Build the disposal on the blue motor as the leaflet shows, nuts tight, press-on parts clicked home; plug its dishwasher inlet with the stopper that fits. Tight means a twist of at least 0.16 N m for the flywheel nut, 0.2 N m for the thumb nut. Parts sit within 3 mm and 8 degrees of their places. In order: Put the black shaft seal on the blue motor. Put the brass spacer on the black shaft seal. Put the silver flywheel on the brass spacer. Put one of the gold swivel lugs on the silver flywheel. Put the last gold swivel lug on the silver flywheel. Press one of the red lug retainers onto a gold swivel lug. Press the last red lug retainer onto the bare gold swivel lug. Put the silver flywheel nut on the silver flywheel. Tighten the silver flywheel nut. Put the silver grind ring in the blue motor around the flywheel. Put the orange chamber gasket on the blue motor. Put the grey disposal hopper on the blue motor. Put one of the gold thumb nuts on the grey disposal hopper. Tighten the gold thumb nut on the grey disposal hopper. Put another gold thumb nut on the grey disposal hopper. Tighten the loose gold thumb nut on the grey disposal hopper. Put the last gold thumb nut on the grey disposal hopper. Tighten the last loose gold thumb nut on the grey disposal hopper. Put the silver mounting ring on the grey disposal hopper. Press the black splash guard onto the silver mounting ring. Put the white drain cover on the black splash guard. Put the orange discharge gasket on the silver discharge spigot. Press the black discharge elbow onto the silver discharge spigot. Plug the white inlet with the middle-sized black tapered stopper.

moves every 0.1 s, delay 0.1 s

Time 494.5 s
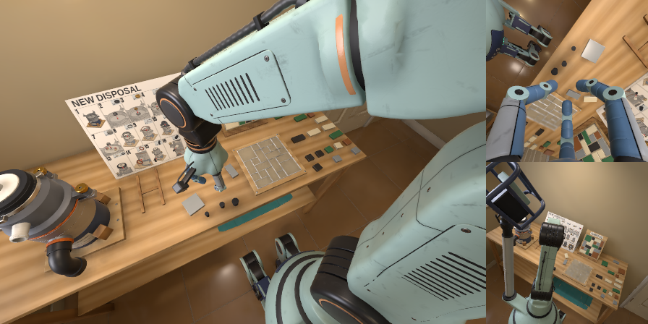C557 R479611309500600499443501582034t500475647i522512647m479512647e542505266

R502559500
R501556500
R501548500
R501529500
R501510500
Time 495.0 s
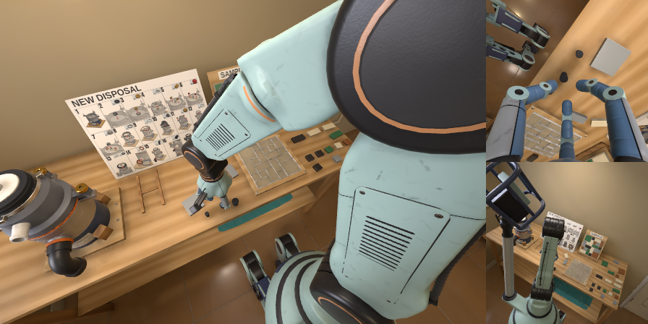C557 R480640309500600499442501582034t500475647i522512647m479513647e527510278

hold
hold
R502510499501498500500
R503520497501496500500
R503520497500497500500
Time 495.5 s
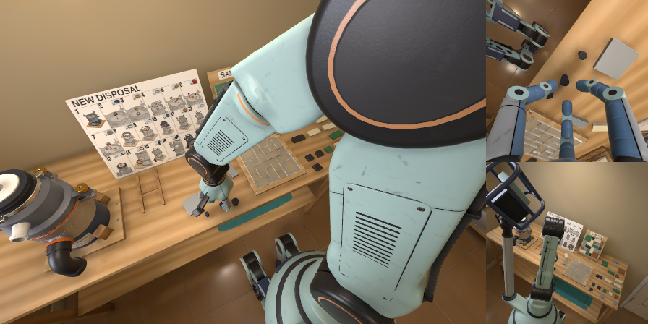C557 R481644308500600500441500581034t500475647i522512647m479513647e524511280

R502515499500498500500
R501512500
R500509499
R500505499
hold
